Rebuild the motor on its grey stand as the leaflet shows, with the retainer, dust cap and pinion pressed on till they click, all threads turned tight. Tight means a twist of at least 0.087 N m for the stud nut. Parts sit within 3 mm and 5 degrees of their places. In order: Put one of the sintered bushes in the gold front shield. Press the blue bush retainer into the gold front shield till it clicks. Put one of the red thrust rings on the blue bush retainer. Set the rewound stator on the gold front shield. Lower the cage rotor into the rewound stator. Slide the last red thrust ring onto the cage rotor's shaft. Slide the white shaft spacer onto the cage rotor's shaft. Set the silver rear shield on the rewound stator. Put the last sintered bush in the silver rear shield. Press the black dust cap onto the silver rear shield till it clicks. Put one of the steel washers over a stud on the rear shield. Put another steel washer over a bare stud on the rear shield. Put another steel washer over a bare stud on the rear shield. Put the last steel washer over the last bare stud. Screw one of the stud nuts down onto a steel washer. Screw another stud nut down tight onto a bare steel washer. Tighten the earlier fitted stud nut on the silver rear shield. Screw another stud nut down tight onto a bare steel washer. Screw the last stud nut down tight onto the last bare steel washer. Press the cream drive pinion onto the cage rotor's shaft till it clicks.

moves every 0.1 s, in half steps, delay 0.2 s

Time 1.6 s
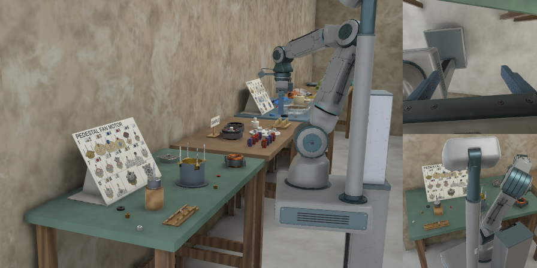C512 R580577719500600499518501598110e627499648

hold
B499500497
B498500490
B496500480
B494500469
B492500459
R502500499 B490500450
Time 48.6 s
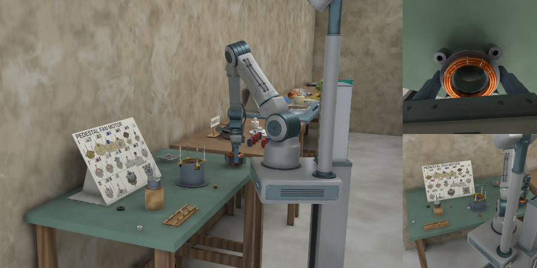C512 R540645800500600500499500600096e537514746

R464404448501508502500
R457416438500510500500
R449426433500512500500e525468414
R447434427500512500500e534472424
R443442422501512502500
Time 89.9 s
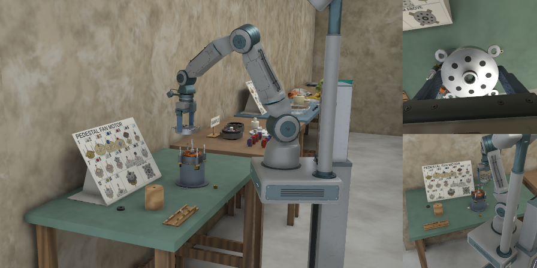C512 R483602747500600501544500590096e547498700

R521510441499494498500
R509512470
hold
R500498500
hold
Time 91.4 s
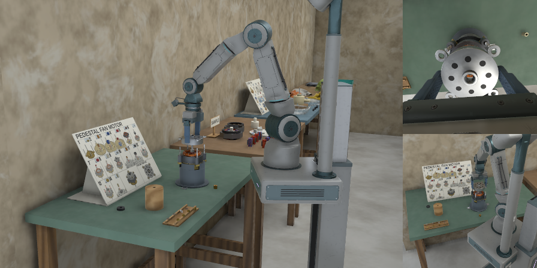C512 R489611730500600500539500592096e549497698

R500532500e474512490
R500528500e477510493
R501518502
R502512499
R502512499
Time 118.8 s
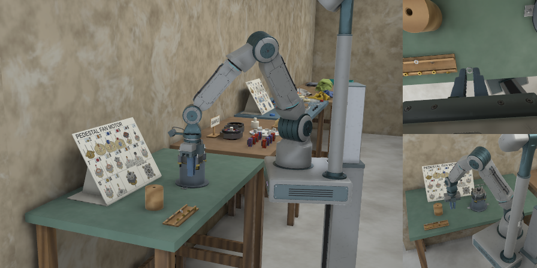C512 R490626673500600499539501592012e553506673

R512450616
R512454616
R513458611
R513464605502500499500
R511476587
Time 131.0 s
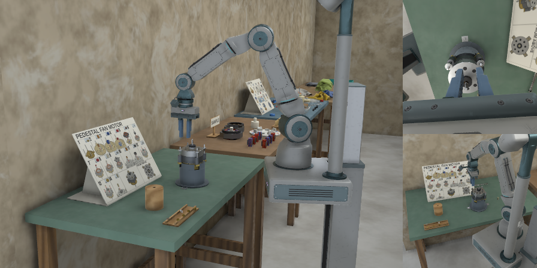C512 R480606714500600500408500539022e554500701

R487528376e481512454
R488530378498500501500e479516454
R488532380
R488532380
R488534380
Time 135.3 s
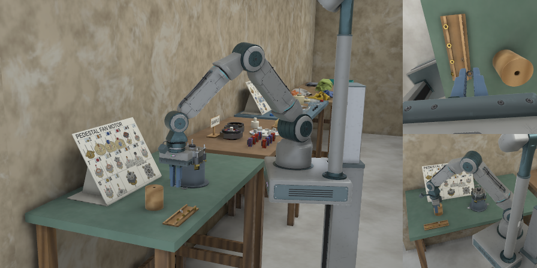C512 R477629648500600500408500539011e541514671

R533458628
R533460628
R533464628502500499500
R533466628
R533468628
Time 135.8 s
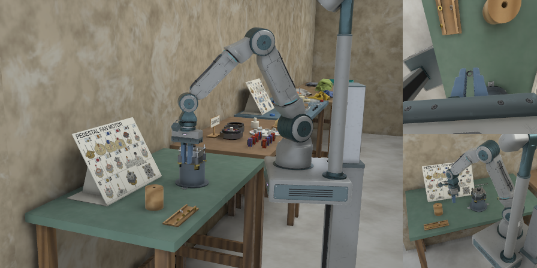C512 R487618680500600499408500539011e553502689

R534472630
R534476630
R534478630
R534482626
R532488618
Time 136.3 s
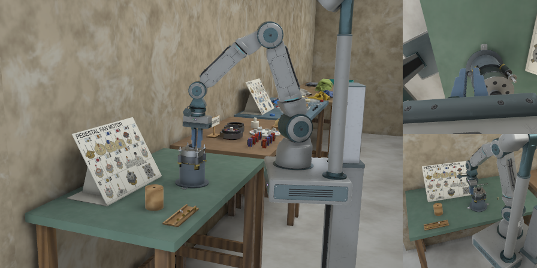C512 R496611714500600499408500539011e564497702

R525498595502500499500
R518506568e492502507
R509508535
hold
hold
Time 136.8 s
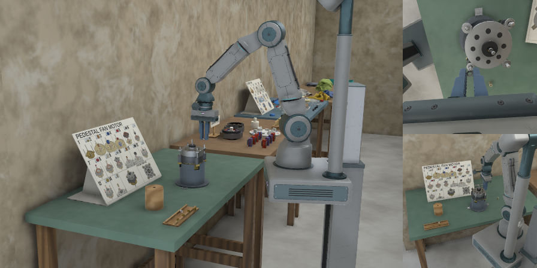C512 R502610736500600499408500539011e564496706

hold
hold
hold
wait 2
R500514500
R501528502
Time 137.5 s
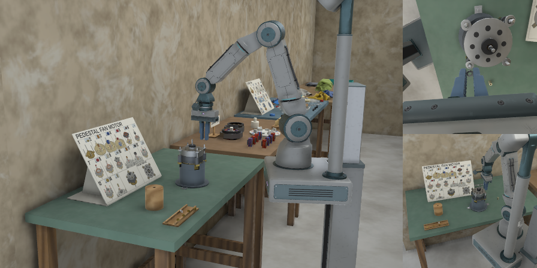C512 R502610736500600500408500539011e564496706

R501530502
R500522500
R500518500
R500518500
R500516500
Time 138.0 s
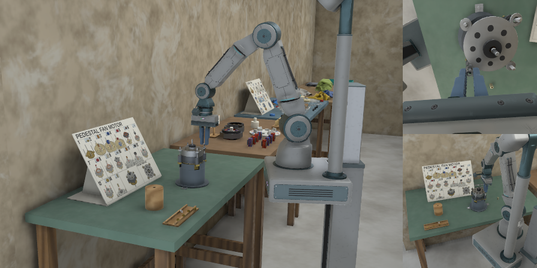C512 R502617736500600500408500539011e560498707

R500512500
hold
R500502500
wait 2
R500502500500500500511
hold
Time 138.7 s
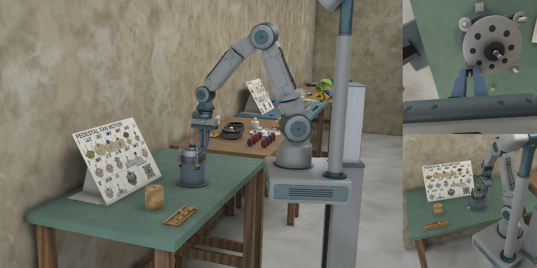C512 R502619736500600500408500539011e558499707

hold
hold
R500496500
R501484502
R501472502
R500462500
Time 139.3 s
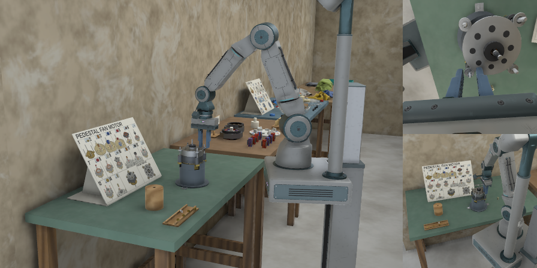C512 R502618736500600500408500539022e559498707

R494460477500510500500
R488464437500530500500
R480478399500546500500
R474496382500554500500
R473514376498558501500
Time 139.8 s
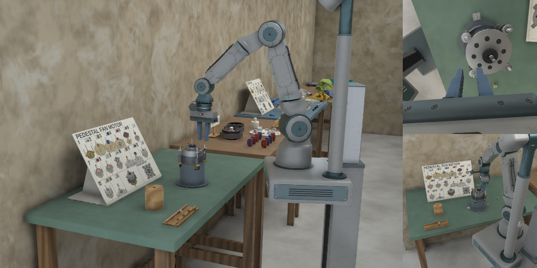C512 R500609724500600500417500556022e566496703

R472524375498558501500
R474528374498558501500
R474532376498558501500
R475536378498558501500
R476540380498556501500e462530428
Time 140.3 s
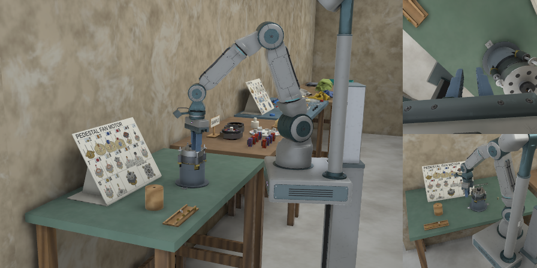C512 R492615692500600501456499590022e559499692

R476544382498556501500e464534421
R477548383498554501500e466540421
R476554386498554501500e466548421
R477560390498552501500e467554418
R479568397498548501500e468558420
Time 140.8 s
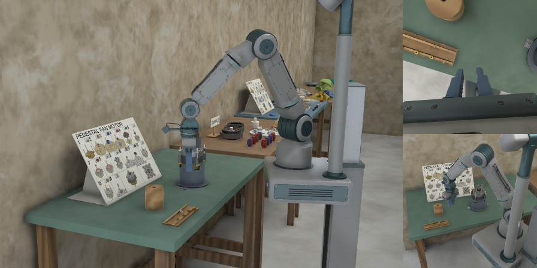C512 R485627661500600501505499600022e549509671

R482574411498542501500e468562426
R485574435498532501500e471560442
R490566461498520501500
R494546483
R499520496
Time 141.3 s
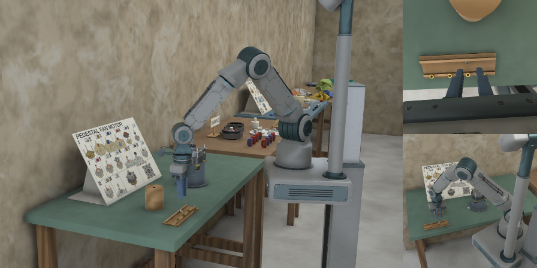C512 R481646640500600501538499593022e541525654

R500504500
hold
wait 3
R501500502
hold
R501498502
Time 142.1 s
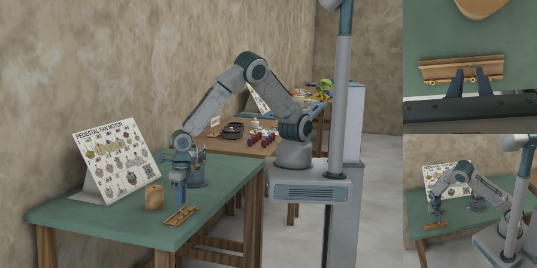C512 R481648640500600500539500592022e540526653

hold
hold
R494508514500502500500
R488514527
R486518528
R490520520
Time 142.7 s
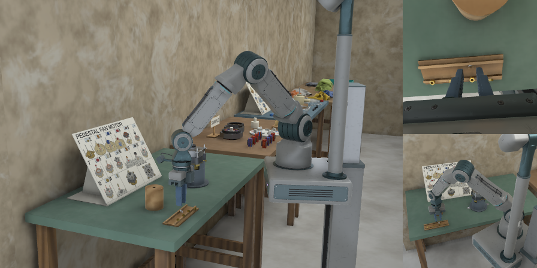C512 R480649642500600500539500592022e538527654

R494518513
R497514505
R500510500
R502508499
R504504499
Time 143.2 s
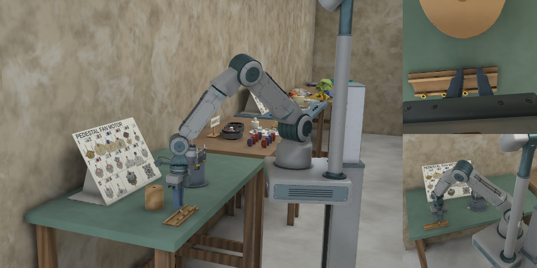C512 R478654646500600500539500592022e535529655

R508502498
R511500494
R511498494
R508492498
R503484497
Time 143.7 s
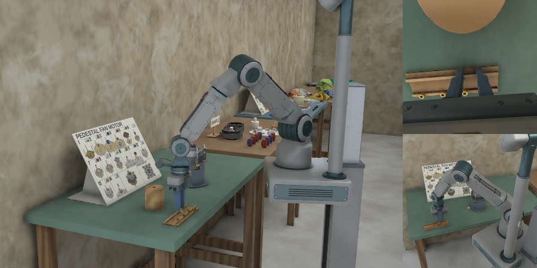C512 R480654645500600500539500592022e536529655

R508478480
R514480464
R512488471
hold
hold
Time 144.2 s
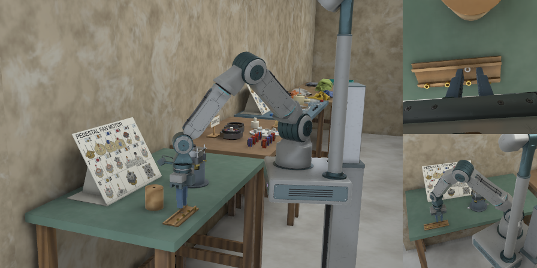C512 R482650640500600500539500592022e540526653

hold
hold
R503514503
R506528504
R503530503
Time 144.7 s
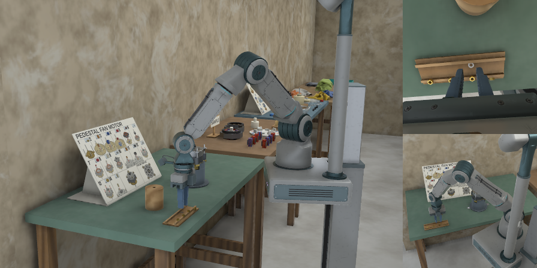C512 R482650640500600500539500592022e540527653

R501522502
R500516500
R500510500
R500506500
hold
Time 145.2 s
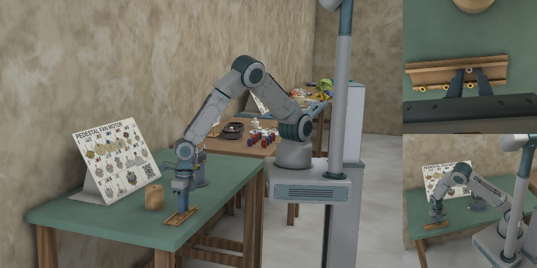C512 R483656640500600500539500592022e537530652

hold
R500504500500500500497
hold
R499504498500500500497
hold
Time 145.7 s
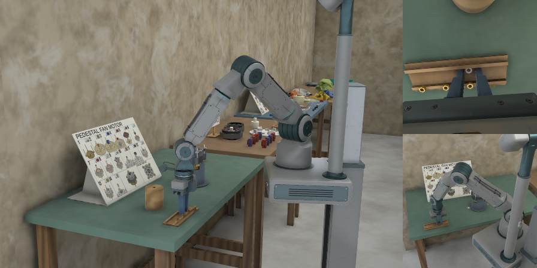C512 R483656640500600500539500592020e537530652

R501504497498500501497
hold
R501504497500500500497
hold
R501508497500500500497
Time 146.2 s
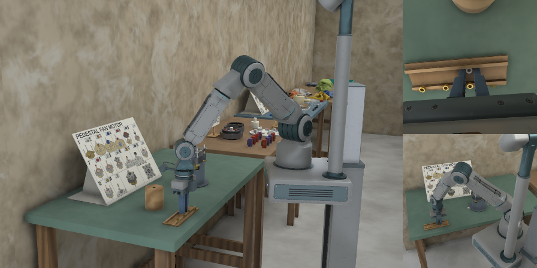C512 R483656640500600500539500592011e537529652

hold
R499508498498500501497
hold
hold
hold
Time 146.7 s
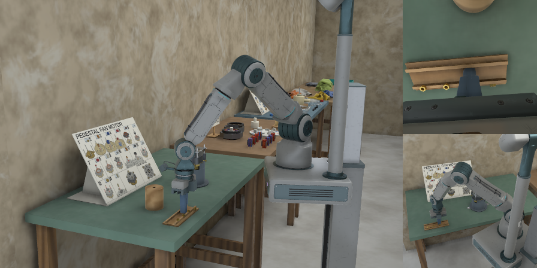C512 R483656640500600500539500592000e537529652

hold
hold
R500500500
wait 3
R498500501500500500522
hold
hold
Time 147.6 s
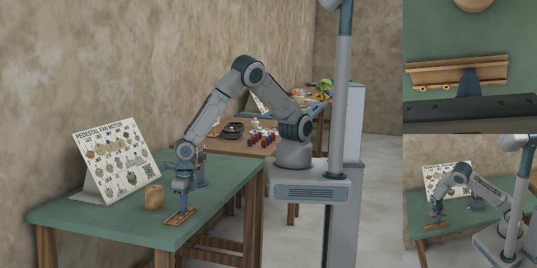C512 R483656640500600500539500592000e538529652

R500500500
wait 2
R500504500
R502508499
R502508499
hold
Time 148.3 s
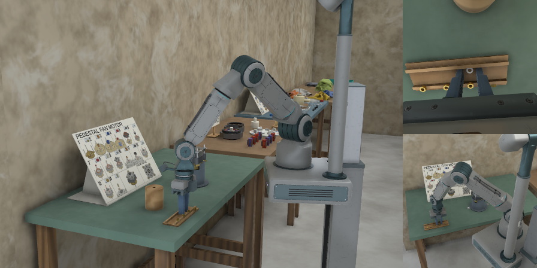C512 R483656640500600500539500592022e537529652

hold
R502508499500500500497
R502508499500500500496
hold
R499508496500500500497
hold
R499508496498500501497
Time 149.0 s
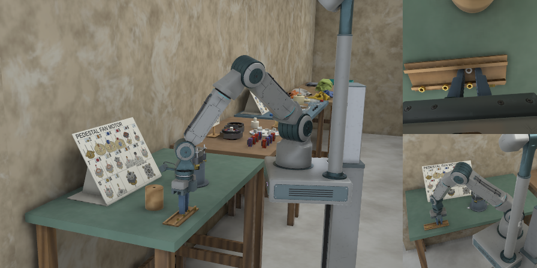C512 R483656641500600500539500592016e537530652

hold
R501508497500500500497
hold
hold
R500508500498500501500
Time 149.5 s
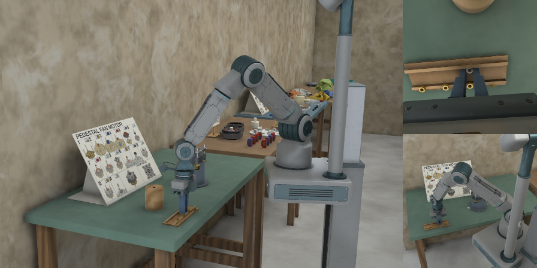C512 R483656640500600501539499592012e537530652

hold
hold
R502506499
R504498499
R504476499
R501448504
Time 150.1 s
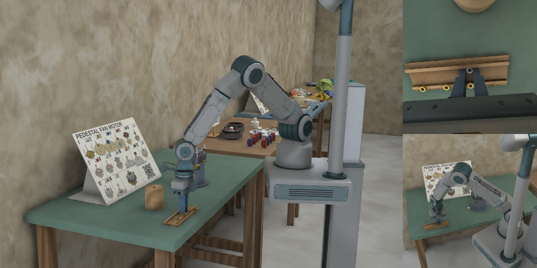C512 R483656640500600500539500592012e538529652

R500422525
R496412552
R492414580
R492422597
R491432608
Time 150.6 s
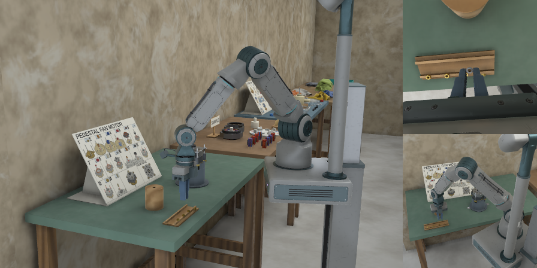C512 R483640647500600500539501592012e544517661

R490440613502500499500
R491444616
R491446616
R492452618e512478549
R491456621
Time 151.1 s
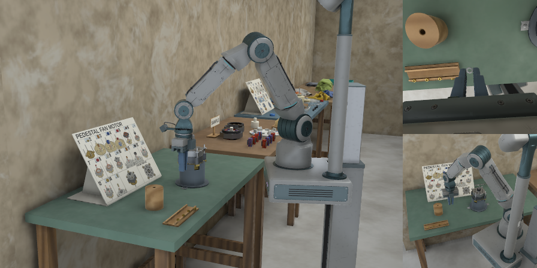C512 R481623676500600500539500592012e549507679

R491458621
R490460623
R490468619
R491476608
R495490588
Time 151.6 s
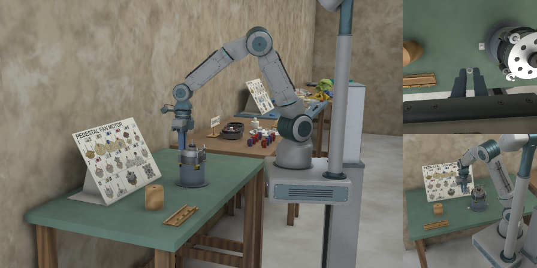C512 R479611708500600499539501592012e550503691

R496502564
R496506533
hold
R502500499
hold
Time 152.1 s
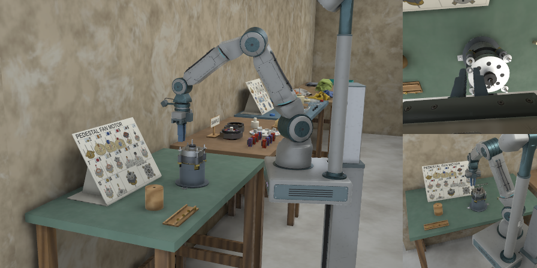C512 R478610725500600499539501592012e547504696

R501502502
R499514503
R499524503
R500526500
R500522500
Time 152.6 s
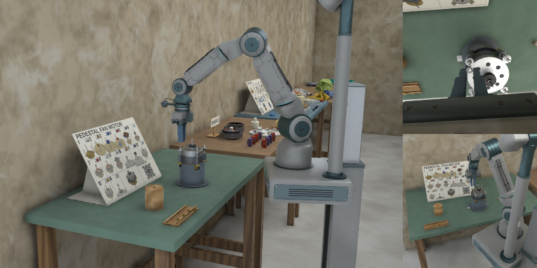C512 R478612725500600500539500592012e545505696

R500518500
R500518500
R499518498
R500518500502500499497
hold
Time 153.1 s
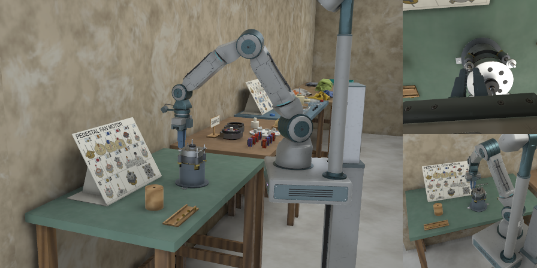C512 R478617725500600500539500592011e543507696

R500504500500500500500
hold
hold
hold
hold
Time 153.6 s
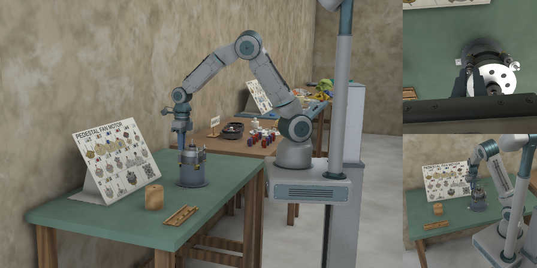C512 R478619725500600500539500592011e542507696

R500500500500500500509
hold
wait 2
R501494502
R501484502
R500472500
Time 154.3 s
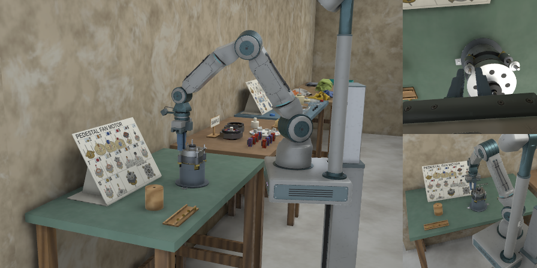C512 R478619725500600500539500592020e542507696

R500462500
R504464473e525488486
R509476430
R513492391
R514506376
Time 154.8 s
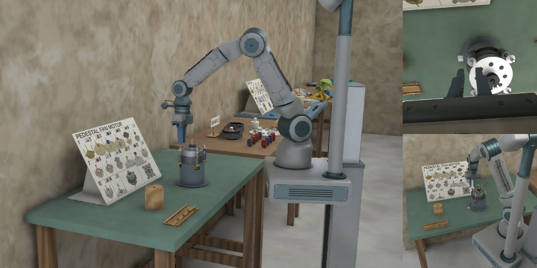C512 R479611719500600500539500592020e548504693

R516518373
R516526373
R516532375
R516536375498498501500
R515540377
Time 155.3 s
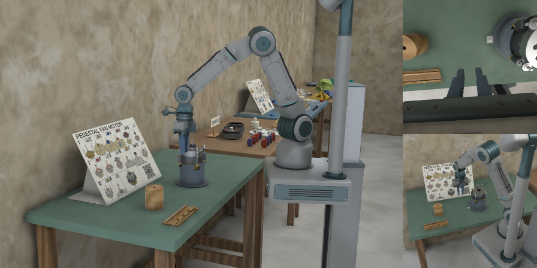C512 R482616686500600501539499592020e552504682

R516544379e494524437
R516550379
R515558384
R514566394
R512574406
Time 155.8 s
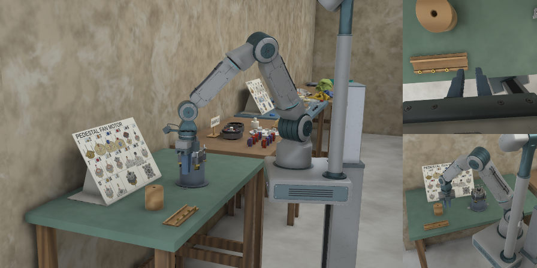C512 R486628654500600501538499592020e550511666

R509574430
R505568458
R501546483
R501520496
R500504500
